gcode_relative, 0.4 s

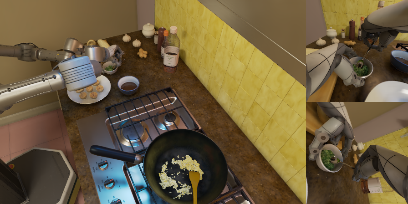R 763 -88 996, 51 -20 -84, 66 72 23, 0, tips 18 40 122, 20 56 124, 7 48 70, -11 46 63. L 715 -30 941, 16 -63 -76, -99 -10 -12, 76, tips 11 -5 134, 26 -100 136, 6 -94 135, -11 -47 60. Camera 285 -993 1814, 40 52 -76, 79 -61 1

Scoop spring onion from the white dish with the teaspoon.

T1 G91 G1 X0.3 Y0.7 Z-13.7 A6.2 B6.9 C0.3 S0.4
T2 G91 G1 X0.0 Y0.0 Z0.0 A0.0 B0.0 C0.0 S60.6
T2 M100 (thumb) -1.0 0.0 0.0
T2 M100 (index) -0.1 -1.0 -0.7
T2 M100 (middle) 0.0 0.1 1.0
